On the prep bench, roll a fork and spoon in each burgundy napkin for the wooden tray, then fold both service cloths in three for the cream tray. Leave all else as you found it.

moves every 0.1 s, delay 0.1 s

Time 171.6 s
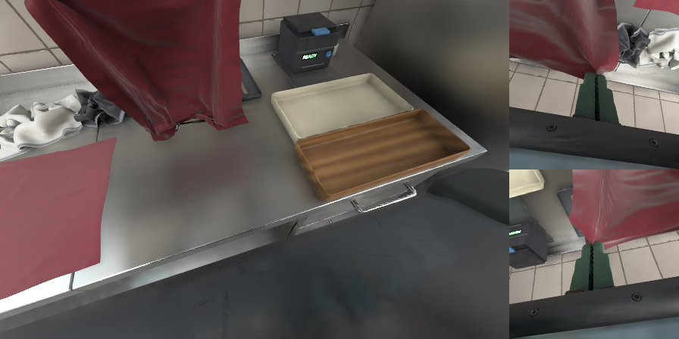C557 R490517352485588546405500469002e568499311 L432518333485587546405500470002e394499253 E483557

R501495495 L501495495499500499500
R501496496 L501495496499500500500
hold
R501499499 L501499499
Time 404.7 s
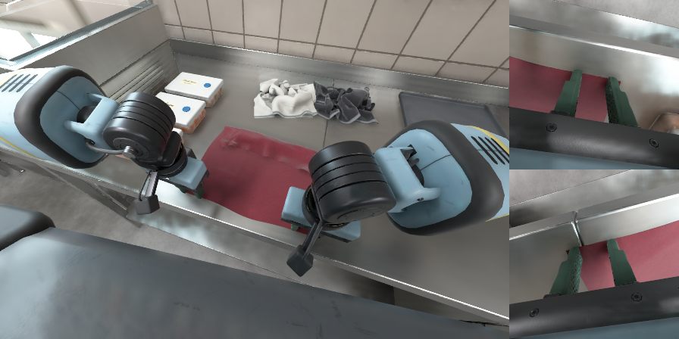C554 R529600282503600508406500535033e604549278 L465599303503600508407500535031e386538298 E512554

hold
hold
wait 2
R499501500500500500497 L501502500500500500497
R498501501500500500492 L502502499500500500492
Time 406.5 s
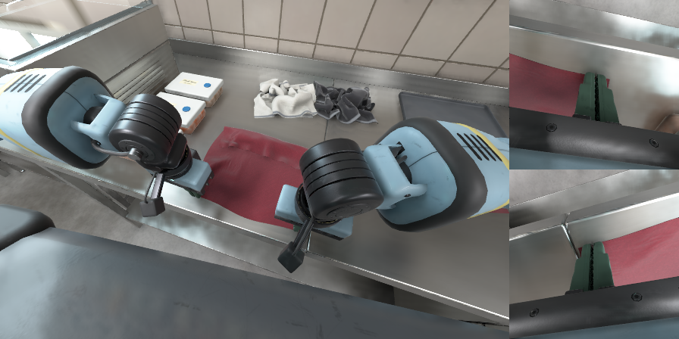C554 R526600283503600508406500535002e601549279 L468599303503600508407500536002e389539300 E512554

hold
R499501500
hold
hold
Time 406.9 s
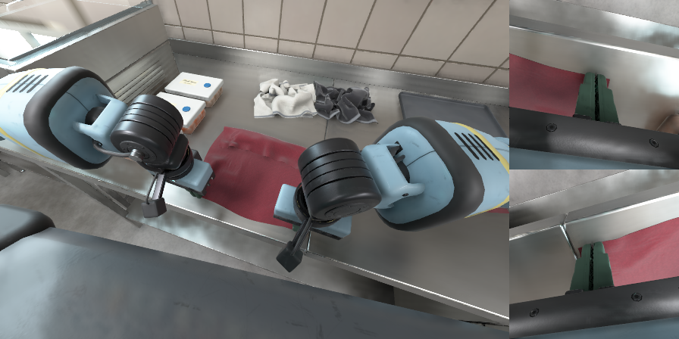C554 R526600283503600508406500535002e601550279 L468599302503600509407500536002e389539300 E512554

hold
R500498500 L500498500
R500494500 L500495500
R500491500 L500492500
R500489500 L500490500
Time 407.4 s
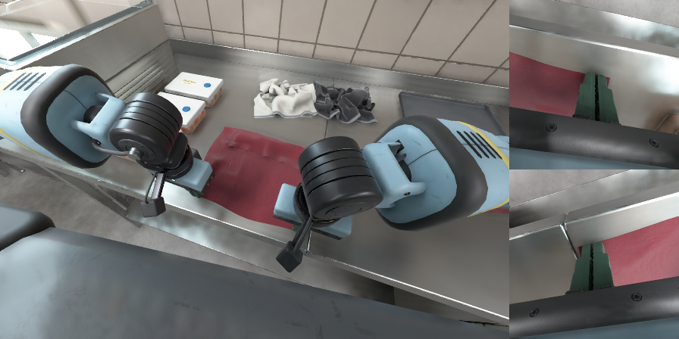C554 R526598283503600508406500535002e601549279 L468598302503600508407500536002e389538300 E512554

R500487500 L500488500
R500486500 L500486500
R500485500e500487501 L500484500
R500482500 L500482500e500487499
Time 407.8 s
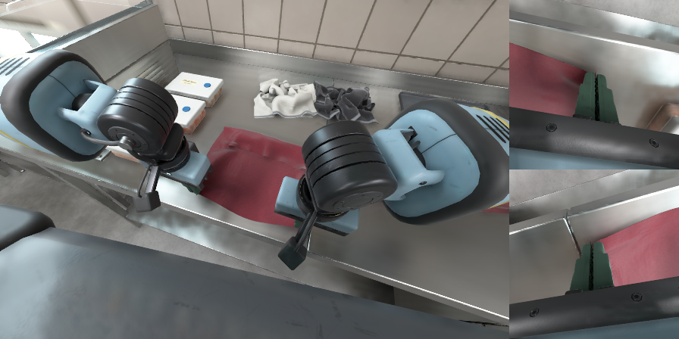C554 R526593283503600508406500535002e600546280 L469593302504600508407500536002e389536300 E512554

R500479500 L500479500
R501477500501500499500 L500477499501500500500
R501477500e500475499 L500476500
R500476499e500468497 L500476500
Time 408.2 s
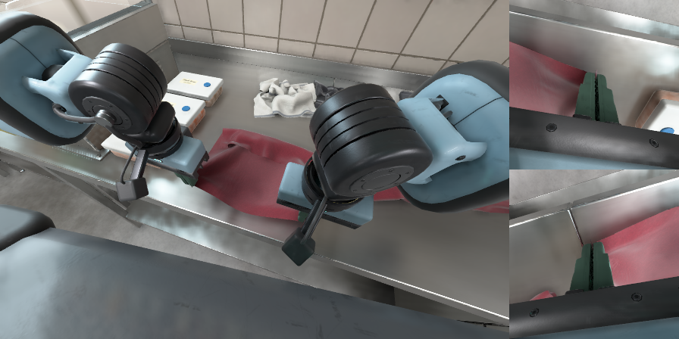C554 R526583283504600509407500536002e600539280 L468583302504600509406500535002e389530299 E512554

R500476500 L500475500
R500476500 L500476500
R500476500 L500476500
R500476501e499477495 L500476501
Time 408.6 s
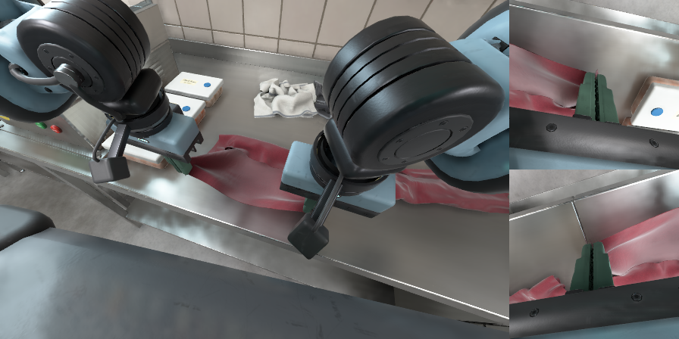C554 R526572283504600509407500536002e600528279 L469573302503599509406500535002e389525298 E512554

R500478501e500473493 L500478501
R500482501e501480494 L500482501
R501490501 L500490501
hold
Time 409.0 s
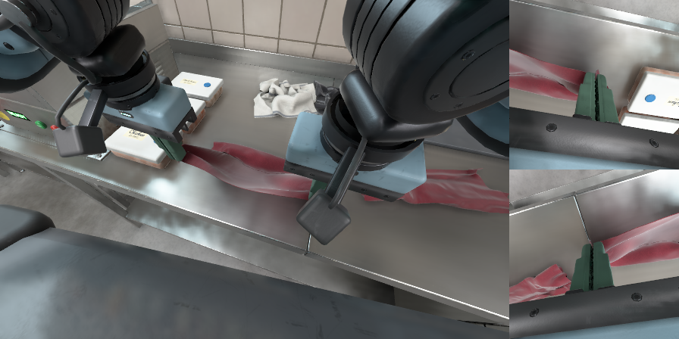C554 R526563284504600509407500535002e600519277 L469563303503600509406500535002e390521298 E512554

hold
hold
hold
hold
hold
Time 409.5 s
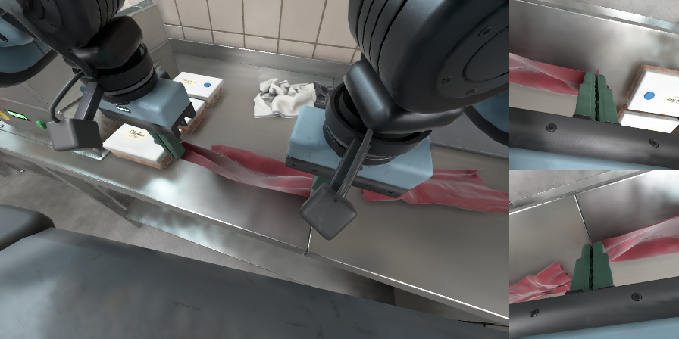C554 R526562284504600509407500536002e600518276 L469562303503599509406500535002e390520298 E512554

R502496507499500500500 L503495506499500500500
R505491514498500501500 L505491514498500500500
R508490521498500501500 L508490521497500501500
R509491525498500501500 L510491525497500502500e514495508
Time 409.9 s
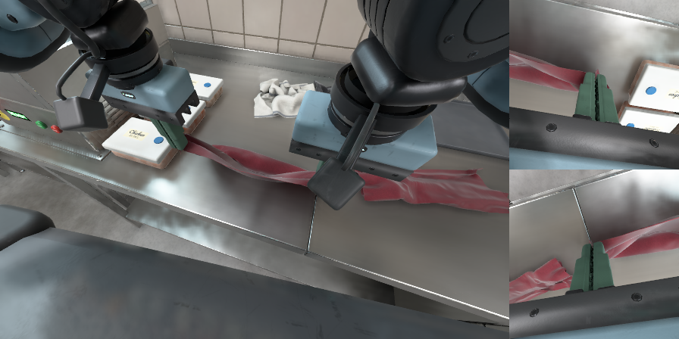C554 R527559288503600507407500536002e601519276 L470560307503600507406501535002e392520299 E512554

R509492526497500501500e504492495 L510492526497500501500e515494507
R509492526497500501500e504489494 L510492526497500501500
R510491528497500501500e501496498 L510493527497500501500
R511493530497500501500e499501501 L511495529497500501500
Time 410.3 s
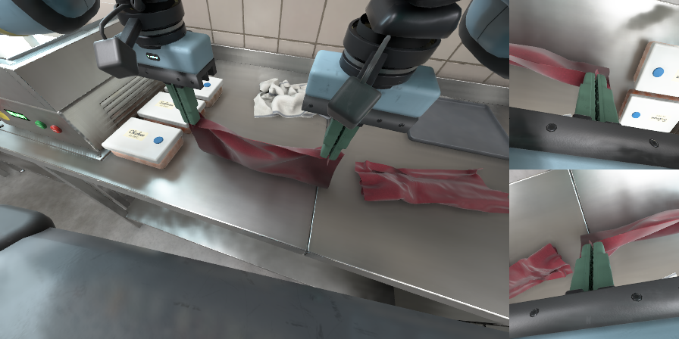C554 R532556300501600502406500535002e602516274 L475556318501600502406500535002e399518302 E512554

R512496532497500501500 L511497531497500502500
R512498533497500501500 L512499532497500502500
R512502534497500501500e494502504 L513502533497500501500
R512506535497500502500e493497503 L513505534497500501500
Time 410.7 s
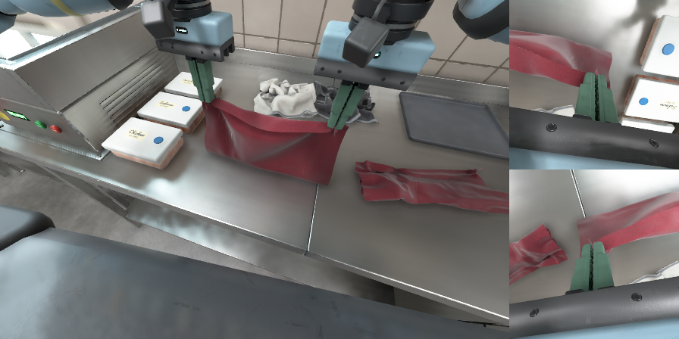C554 R537554312499600497406500535002e601518276 L479555330499600497407500536002e409518307 E512554

R512508535497500502500e491500505 L512507534497500501500
R512509534497500501500e487503508 L512509532497500501500
R511514532498500501500 L511514531498500501500
R510519530498500501500 L511519529498500501500
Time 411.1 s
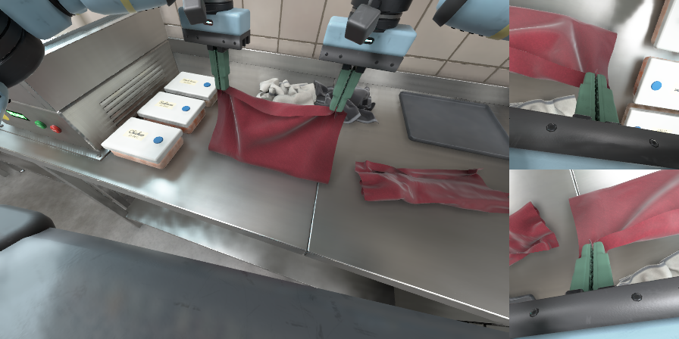C554 R543558329496600491406500535002e597518278 L485558347497600491407500536002e421519311 E512554

R510524528498500500500 L511523527498500501500
R509527525498500500500 L510527525498500501500
R508527522499500501500 L508528521499500501500
R507527519499500501500 L507528517499500501500
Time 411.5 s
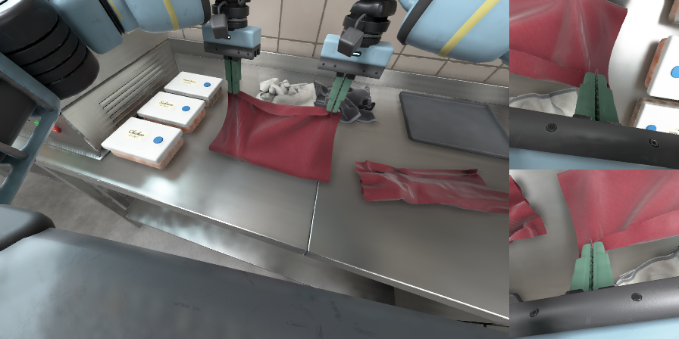C554 R547567339496599487406500535002e591524282 L489567357496599487407500536002e435524313 E512554

R505526516499500501500 L505527514
R505526515499500500500 L504527513499500500500
R504526512499500500500 L504527511
R503526510499500500500 L504526508499500501500
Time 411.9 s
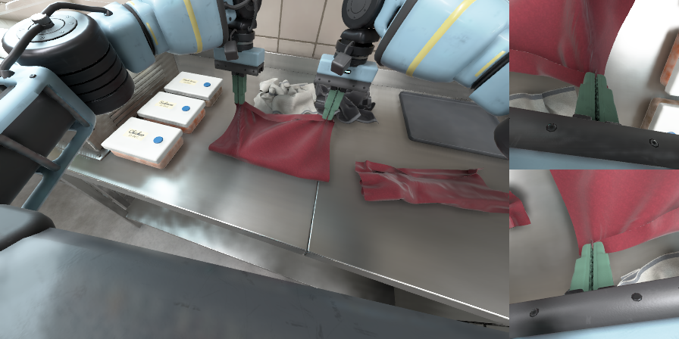C554 R550580347494599485406500535002e585531285 L492580365495599485407500536002e444531314 E512554

R503523508499500500500 L503522507499499501500
R502520507 L502520506
R502518506e493506502 L502518504500500500500
R502517504 L502517503
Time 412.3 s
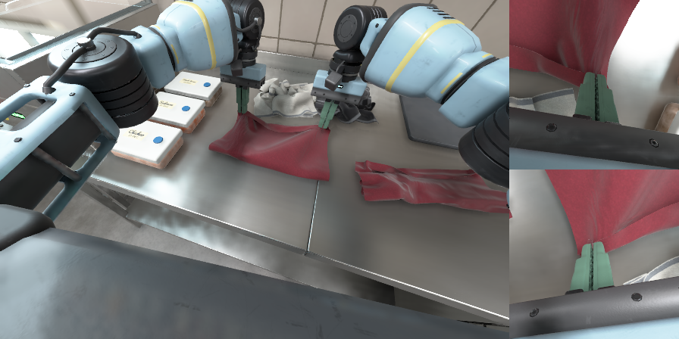C554 R551590351494598483406500535002e581537287 L493590368494598484406500535002e451537314 E512554

R501515503 L501514503
R500513502 L500512502
R500507502 L500507501
R500502501
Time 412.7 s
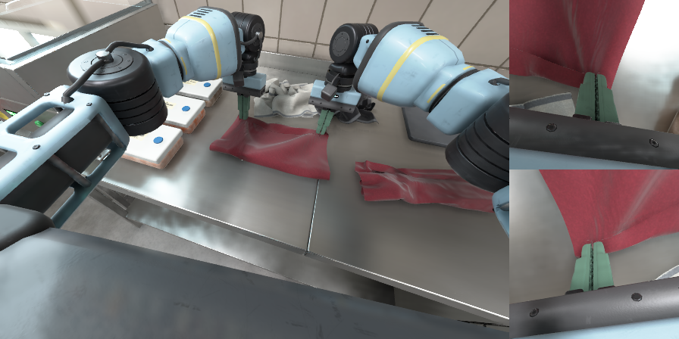C554 R551597352494598484406500535002e579540288 L493596369494599484406500535002e454540313 E512554

hold
hold
hold
R501500500500500500510 L500500501500500500510
R500500500500500500506 L500500500500500500506
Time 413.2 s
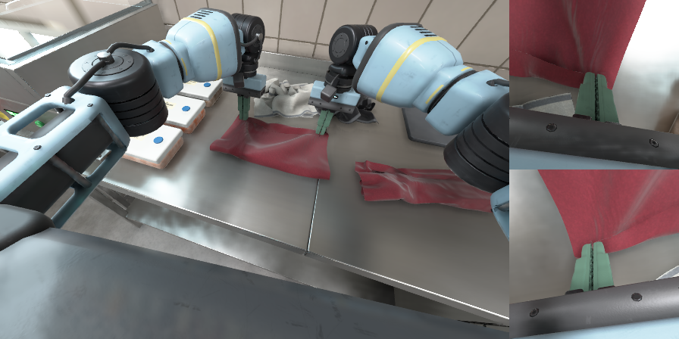C554 R551597352494599484406500535002e579540288 L494596369494599484406500535002e454541313 E512554

R500500500
L500500500
R500500500500500500507 L501500501500500500507
hold
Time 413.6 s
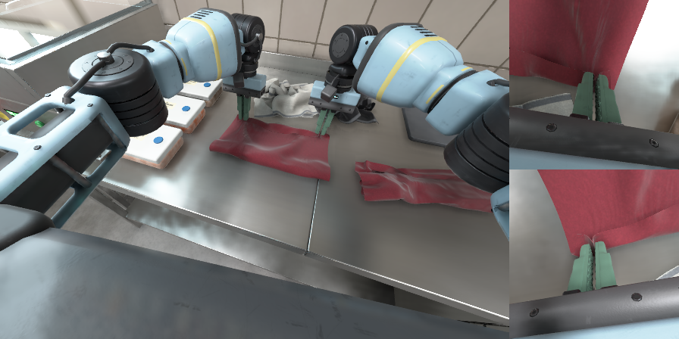C554 R552597352494599484406500535006e579540288 L494596369494599484406500535006e454541313 E512554

R501499501500500501515 L500499501500500500507
L500499501
R500499502 L501499501
L501499501
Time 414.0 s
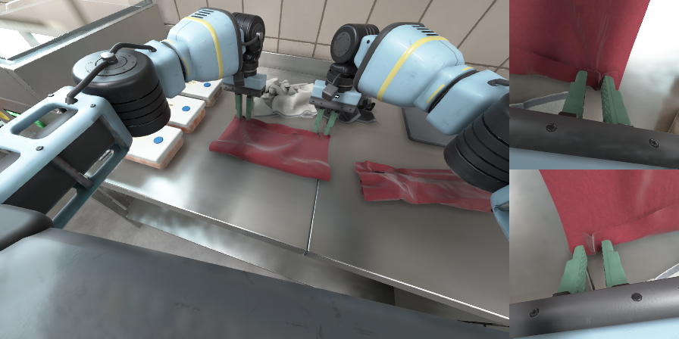C554 R552596352493598484406500535021e579540288 L494596369494599484406500535020e455541313 E512554

R500499501 L500499501
R501496501 L500497501
R500494502500500499503 L500494501500500500503
R500492501 L501492501
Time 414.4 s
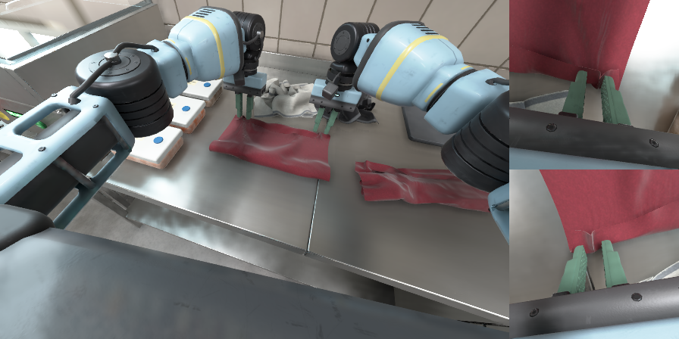C554 R552596353493598484406500535021e578540288 L494595370494599484406500535020e457540313 E512554

R500491501500500500500 L500491501
R501491501 L500491501
R500492500 L500491501
R500492500 L501492501
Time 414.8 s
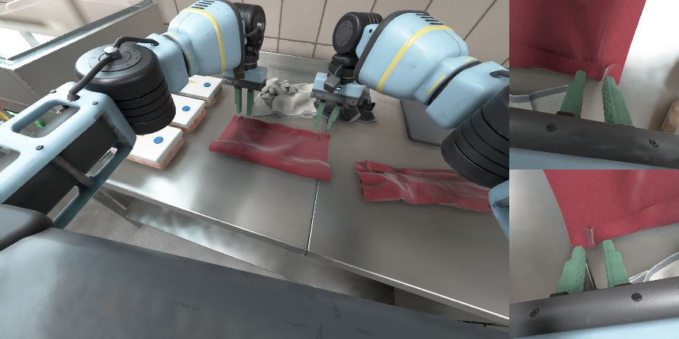C554 R552592354494598484406500535024e576538288 L494591370494599484406500535023e458538312 E512554

R500493501 L501493500500500500503
R500495500500496500500 L500495500500496500500
R500497500501492500503 L499496500500492501500
R500498499502488501500 L499497500501488501500
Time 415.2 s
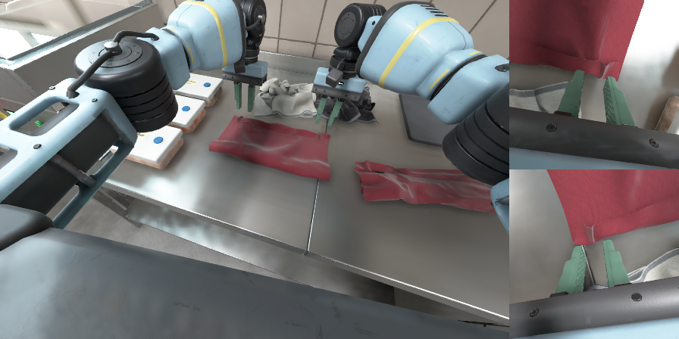C554 R552589354494598484406500533024e576537288 L494588370494599484406500533026e459537312 E512554

R500499498502485501500 L500498499502485501500
R500499497502484501500 L499498498502484501500
R499499496502483501503 L498498496502483501503
R499499494502483501500e510494498 L498498495502483501500
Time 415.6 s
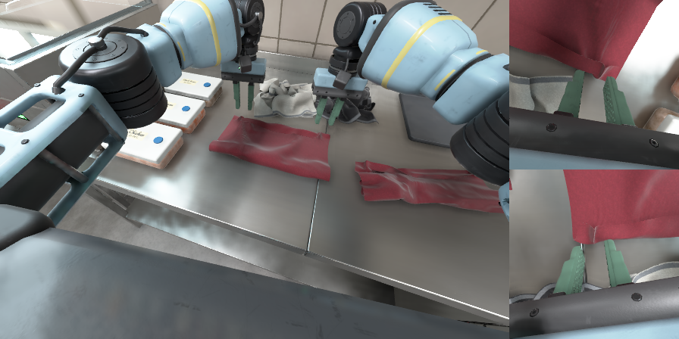C554 R552588353496599485401498512027e578536288 L494587370496599485401498512026e454536313 E512554

R498499493502483500500e510496498 L498499495502483501503
R498499492502482501500e512498497 L497499494502482501500
R498500490501482501503 L496499492502482500500
R498499489502482501500 L496497491502482500500
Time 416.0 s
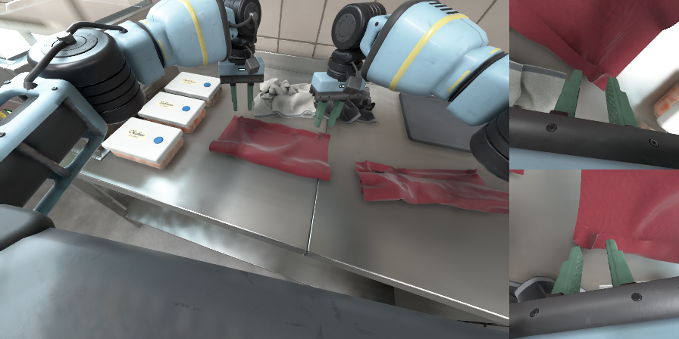C554 R551588350499599487401497488030e583535287 L493587368498599487401496489031e445535315 E512554

R497499488502482501500 L495498491501482501503e480493499
R497499487502483501500 L495499490501483501500e481493499
R496499487502483501503 L495499489502483501500e481497500
R496500486502483501500 L494499488502482501500
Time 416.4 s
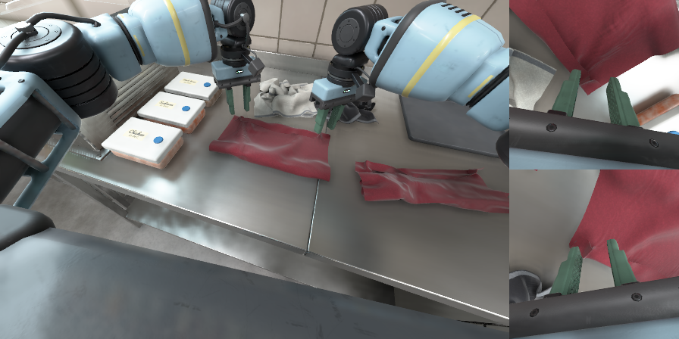C554 R550588345500600490408496461033e590535284 L491586364500600490408496462034e435533315 E512554

R496500484502483501500 L493499488502483501503
R496499483501483501500 L493499487502483501500
R496500484501484501500 L494499486501483501500
R495500484502484501500e510497495 L493499486501484501500
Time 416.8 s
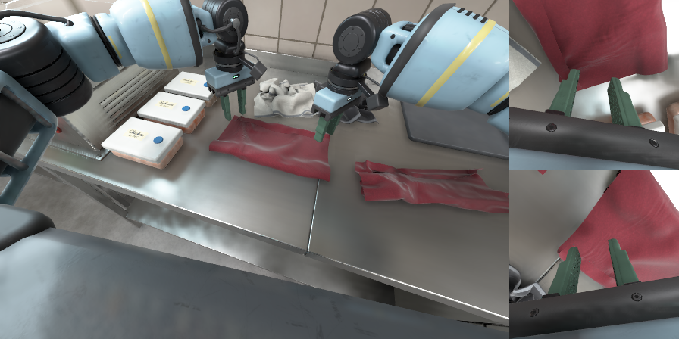C554 R548587339501600493421497438036e596535282 L488586358501600494421497439037e426532314 E512554

R495500483502485501504 L493500487502485501503
R495500482501486500500 L493500487502486500500
R496501483501486500503 L493500486501486500500
R496499484501487501500 L493499486501487501500
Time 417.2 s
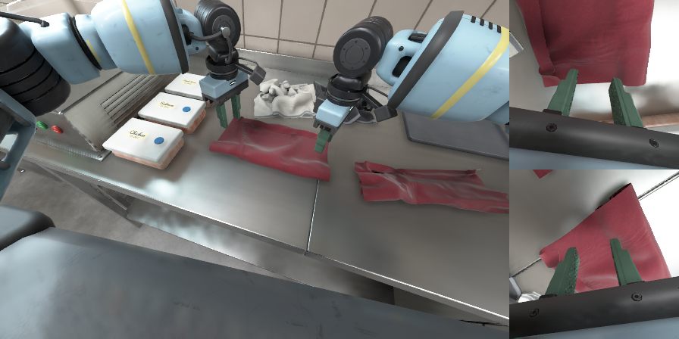C554 R546588331501600496441498420040e601535279 L485587352501600497440498420040e418531313 E512554

R496500484501488501500 L494500487501488501500
R496500485501488501500 L494500488501489501500
R496500486501489501500 L494499488501489501503
R496500487501491500500 L495499489501490500500
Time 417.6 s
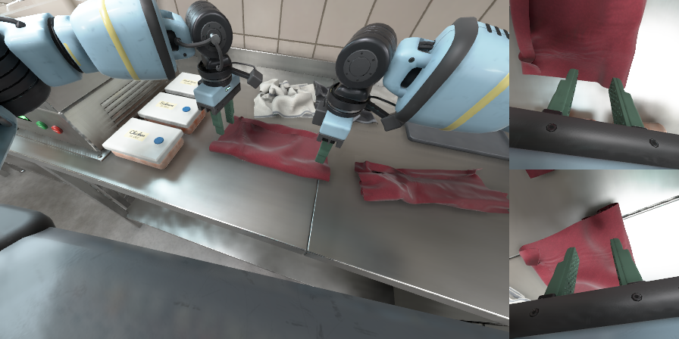C554 R544588324501600498455499410041e604535277 L482587346501600499455499411040e413530311 E512554

R497500488501492500500 L496500491500492500500
R498500493 L497500494
L499500498500499500500
hold
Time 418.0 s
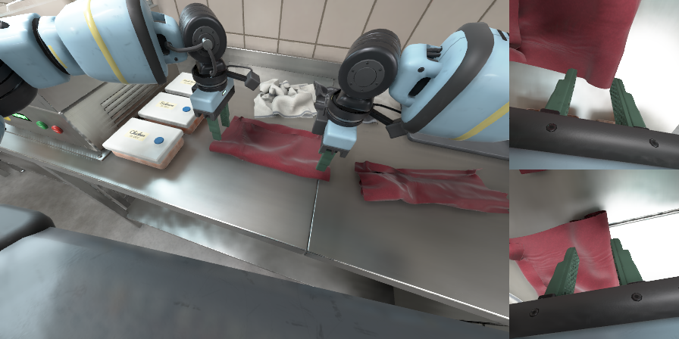C554 R543588319500600500468500405041e606536276 L480586342500600500468500405043e410530310 E512554

hold
hold
hold
R501503502499500500500 L500504500
R502506504 L499507501499500501497
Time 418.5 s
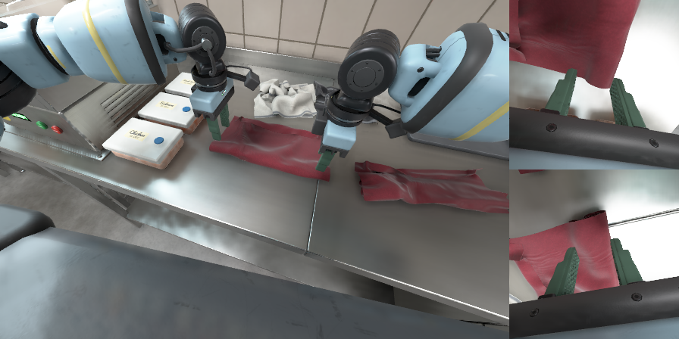C554 R542588319500600500468500405041e606536276 L480586342500600500468500405043e409530310 E512554

R502508505499500501500e499501501 L499510501498500501500
R502509505498500501500 L500510501498500501500
R502510505498500501500 L499511501498500500500
R502510505498500501497 L499511500498500500500e502502501
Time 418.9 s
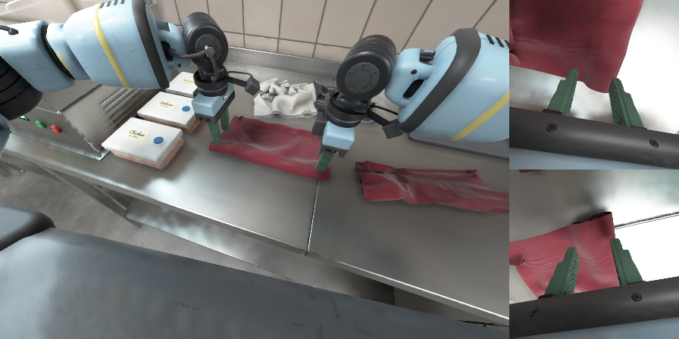C554 R543591321499600498468498405041e606536276 L480590342499600498468498405040e410532310 E512554

R502510503 L499512500
R501510501499500500500 L500511500499500501500
R500509500 L500511500
R500508500 L500509500
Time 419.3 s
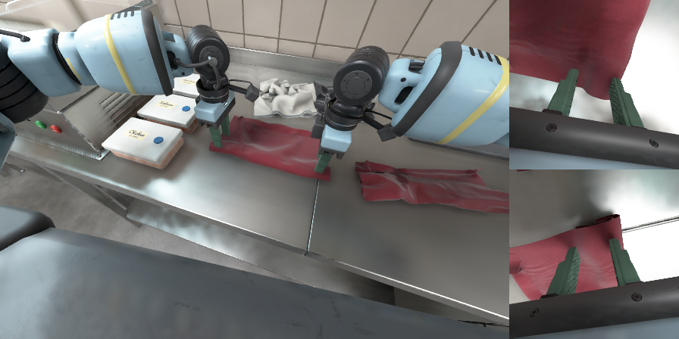C554 R544595322498600495468495405038e605539277 L480595342498600495468495405040e411533311 E512554

R500506500 L500507500
R500505500 L500506500
L500504500500500500497
L500502500500500500496
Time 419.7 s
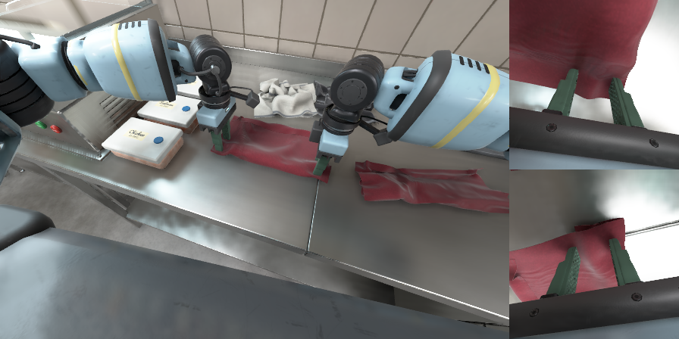C554 R544598322499600495468495405038e605541277 L480598342498600495468495405040e411535311 E512554

hold
hold
R500501500
hold
L500500500500500500503
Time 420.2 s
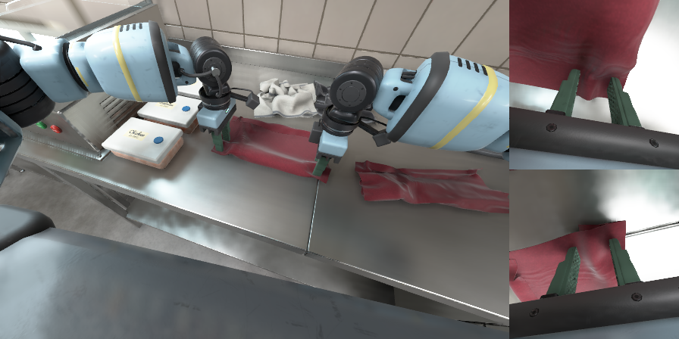C554 R544599322499600495468495405038e605541277 L480599342498600495468495405036e411535311 E512554

hold
hold
L500500500500500500497
hold
L500501500500500500490
